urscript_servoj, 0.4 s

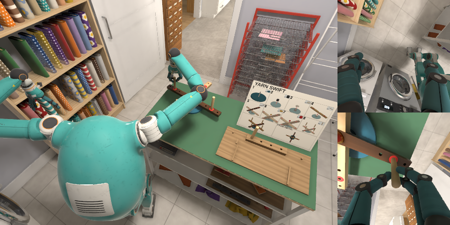R joints 96 77 -47 87 -94 97 134, 597 -348 158, 19 1 -98, 21 98 5, 5, tips 0 -12 145, 12 13 147, -12 7 146. L joints 123 129 -74 127 -64 102 -61, 301 428 210, 0 0 -100, 0 -100 0, 126, tips 0 75 145, 12 -74 147, -12 -74 147. Torso joints 382. Base. Camera -404 -374 955, 66 6 -75, 3 -100 -5
servoj([1.6726, 1.3417, -0.8198, 1.5128, -1.6390, 1.6982, 2.3435]) # right
rq_move(246) # right
set_thumb([0.000, -0.012, 0.145]) # right
set_index([0.012, 0.013, 0.147]) # right
set_middle([-0.012, 0.007, 0.146]) # right
servoj([2.1446, 2.2510, -1.2984, 2.2213, -1.1138, 1.7866, -1.0687]) # left
rq_move(0) # left
set_thumb([0.000, 0.075, 0.145]) # left
set_index([0.012, -0.074, 0.147]) # left
set_middle([-0.012, -0.074, 0.147]) # left
set_torso([0.382])
set_base([0.000, 0.000, 0.0000])

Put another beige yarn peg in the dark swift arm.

rq_move(242) # right
set_thumb([0.000, -0.014, 0.145]) # right
set_index([0.012, 0.014, 0.147]) # right
set_middle([-0.012, 0.009, 0.146]) # right
